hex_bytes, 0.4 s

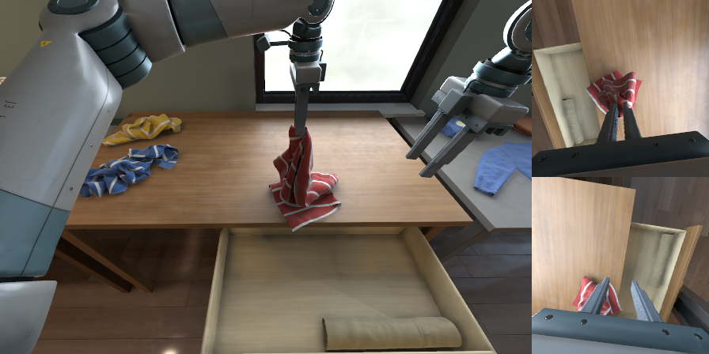R 354 302 344, -12 99 0, 0 0 -100, 50. L 89 286 467, 5 100 0, -1 0 100, 12. Base. Head 0 45. Camera 1330, 0 71 70, 100 0 0

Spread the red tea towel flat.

90A9FA8C480F87E8019B34FC8888B07FF6D1803F28800800800800800
